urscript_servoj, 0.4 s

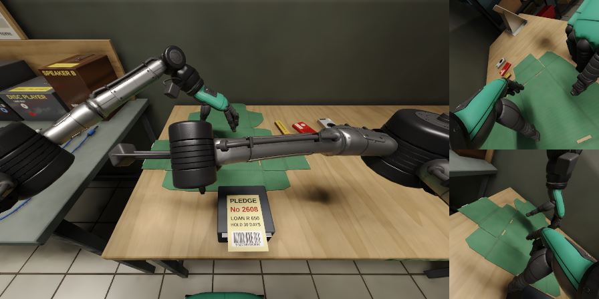R joints 99 19 -84 123 44 -103 96, 443 53 102, 11 1 -99, 99 1 11, 71, tips 15 -12 123, 15 106 124, 6 43 74, -10 40 67, -22 39 60. L joints 93 25 -66 71 100 -77 -49, 607 25 110, 5 -1 -100, 0 100 -1, 96, tips 15 10 124, 21 -104 125, 4 -104 125, -12 -104 122, -28 -102 103. Torso joints 147. Base. Head 0 30. Camera 199 0 407, 71 0 -70, 0 -100 0
servoj([1.7322, 0.3306, -1.4668, 2.1464, 0.7739, -1.8030, 1.6695]) # right
rq_move(65) # right
set_thumb([0.015, -0.012, 0.123]) # right
set_index([0.015, 0.106, 0.124]) # right
set_middle([0.006, 0.043, 0.074]) # right
set_ring([-0.010, 0.040, 0.067]) # right
set_little([-0.022, 0.039, 0.060]) # right
servoj([1.6297, 0.4392, -1.1466, 1.2368, 1.7378, -1.3521, -0.8591]) # left
rq_move(0) # left
set_thumb([0.015, 0.010, 0.124]) # left
set_index([0.021, -0.104, 0.125]) # left
set_middle([0.004, -0.104, 0.125]) # left
set_ring([-0.012, -0.104, 0.122]) # left
set_little([-0.028, -0.102, 0.103]) # left
set_torso([0.147])
set_base([0.000, 0.000, 0.0000])
set_head([0.0006, 0.5180])

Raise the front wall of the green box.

servoj([1.5805, 0.2720, -1.2975, 2.1933, 0.6037, -1.9866, 1.5409]) # right
rq_move(66) # right
set_middle([0.006, 0.043, 0.075]) # right
set_little([-0.021, 0.039, 0.060]) # right
servoj([1.5177, 0.3834, -0.8450, 1.3498, 1.4983, -1.5206, -0.7831]) # left
set_index([0.021, -0.103, 0.125]) # left
set_ring([-0.013, -0.104, 0.122]) # left
set_torso([0.105])
